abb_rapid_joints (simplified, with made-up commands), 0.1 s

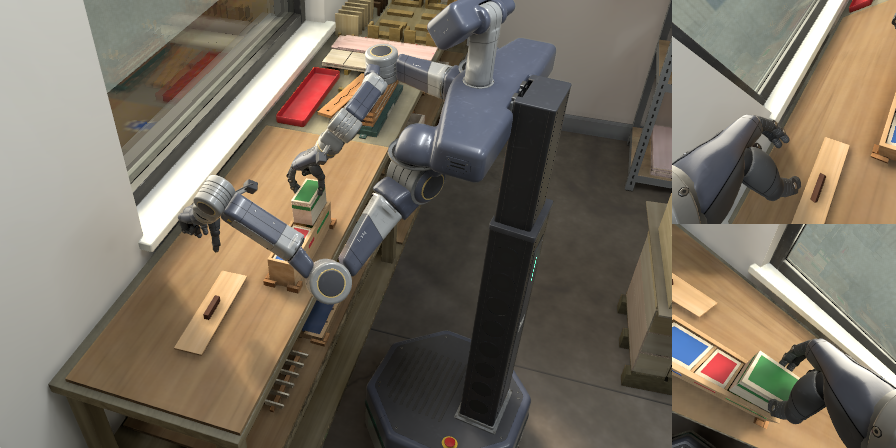R joints 2 88 -94 96 53 -84 89, 440 91 975, -6 0 -100, 99 15 -6, 51, tips 15 14 124, 23 80 126, 6 80 125, -10 43 56, -22 42 51. L joints 66 62 -44 79 68 -92 -31, 514 431 1030, 0 0 -100, -90 43 0, 53, tips 15 -12 124, 24 -81 125, 7 -80 125, -10 -40 66, -22 -39 59. Torso joints 600. Base. Camera -362 1368 2117, 37 -67 -64, -88 -48 -2
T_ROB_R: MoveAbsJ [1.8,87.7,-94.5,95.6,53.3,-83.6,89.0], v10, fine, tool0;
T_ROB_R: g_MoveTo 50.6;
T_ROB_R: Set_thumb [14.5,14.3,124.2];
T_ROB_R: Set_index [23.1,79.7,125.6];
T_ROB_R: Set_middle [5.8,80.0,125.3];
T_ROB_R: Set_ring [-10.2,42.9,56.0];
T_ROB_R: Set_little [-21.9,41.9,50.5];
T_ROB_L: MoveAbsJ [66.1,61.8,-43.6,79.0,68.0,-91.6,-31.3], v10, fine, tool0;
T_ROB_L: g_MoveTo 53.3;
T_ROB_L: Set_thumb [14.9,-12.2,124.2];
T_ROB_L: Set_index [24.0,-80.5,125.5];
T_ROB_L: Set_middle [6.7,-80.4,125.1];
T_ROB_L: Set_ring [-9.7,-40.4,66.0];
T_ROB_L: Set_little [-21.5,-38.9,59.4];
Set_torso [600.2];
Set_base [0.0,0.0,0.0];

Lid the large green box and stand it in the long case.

T_ROB_R: MoveAbsJ [2.0,87.0,-95.2,95.7,52.0,-82.9,89.6], v30, fine, tool0;
T_ROB_R: g_MoveTo 35.6;
T_ROB_R: Set_thumb [16.0,36.3,120.3];
T_ROB_R: Set_index [22.2,67.8,124.3];
T_ROB_R: Set_middle [6.1,69.0,122.1];
T_ROB_R: Set_ring [-10.6,42.4,55.7];
T_ROB_R: Set_little [-21.5,41.9,50.5];
T_ROB_L: MoveAbsJ [66.3,61.3,-43.8,79.0,67.7,-91.2,-31.6], v20, fine, tool0;
T_ROB_L: g_MoveTo 53.4;
T_ROB_L: Set_thumb [15.0,-11.6,124.2];
T_ROB_L: Set_index [24.0,-80.7,125.5];
T_ROB_L: Set_middle [6.6,-80.5,125.1];
T_ROB_L: Set_ring [-9.7,-40.4,65.9];
T_ROB_L: Set_little [-21.3,-38.9,59.4];
Set_torso [604.4];
